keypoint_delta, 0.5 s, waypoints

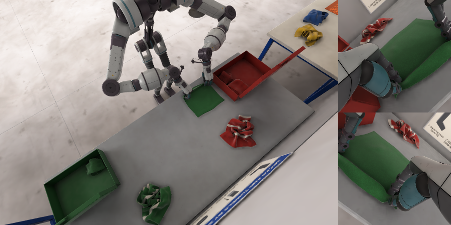R 60 1146 691, 1 100 -1, 70 -2 -71, 1, tips 22 43 154, 32 63 155, 6 66 154. L 231 1145 799, 2 100 -2, -36 3 93, 0, tips 22 -42 154, 32 -63 155, 6 -62 153. Base. Camera 1988, -6 90 42, 100 7 0

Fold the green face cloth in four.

R502496497503500498497500504t504535485i496478489m501489495 L502495496500500503500501503t503465485i496522490m501507496 B500500500
